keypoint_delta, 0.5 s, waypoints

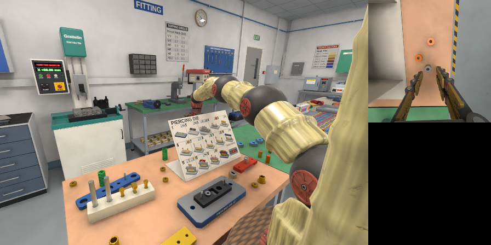R 83 432 1055, 0 100 0, -63 0 78, 39. Base. Camera 496, 0 29 96, 100 -1 0

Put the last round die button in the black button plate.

R496522488503501502503501502
